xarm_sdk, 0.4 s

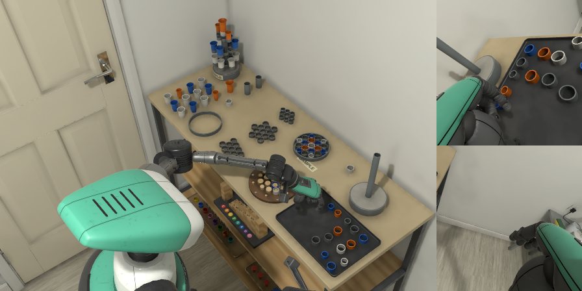R 454 -229 262, 0 0 -100, 100 0 0, 96, tips 15 -12 123, 21 106 124, 4 106 125, -13 107 122, -28 104 102. L 573 238 65, 3 -1 -100, -97 25 -3, 25, tips 15 -19 124, 15 -75 126, 6 -43 74, -10 -40 66, -21 -39 59. Base. Camera 154 -680 1395, 11 69 -71, 97 -23 -8
right.set_servo_cartesian([454.2, -228.7, 262.2, -180.0, 0.1, 90.0])
right.set_gripper_position(850)
right.move_thumb(14.9, -12.0, 123.1)
right.move_index(21.1, 105.6, 124.2)
right.move_middle(3.9, 106.3, 125.3)
right.move_ring(-12.5, 106.7, 121.6)
right.move_little(-28.2, 104.3, 102.2)
left.set_servo_cartesian([572.9, 237.6, 64.9, -178.4, -0.4, -104.7])
left.set_gripper_position(221)
left.move_thumb(14.5, -19.0, 124.3)
left.move_index(15.1, -75.0, 125.8)
left.move_middle(5.9, -42.9, 74.1)
left.move_ring(-10.2, -40.4, 65.8)
left.move_little(-21.3, -39.4, 59.2)
base.move(0.0, 0.0, 0.0)

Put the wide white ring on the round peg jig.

right.set_servo_cartesian([454.4, -228.8, 262.0, -180.0, 0.0, 90.0])
left.set_servo_cartesian([609.9, 142.8, 64.3, -178.1, -0.3, -115.7])
left.set_gripper_position(222)
left.move_thumb(14.7, -18.6, 124.3)
left.move_index(15.0, -74.6, 125.8)
left.move_middle(5.8, -43.2, 74.0)
left.move_ring(-10.2, -40.4, 65.3)
left.move_little(-21.4, -39.5, 59.0)
base.move(0.0, -0.1, 0.0)
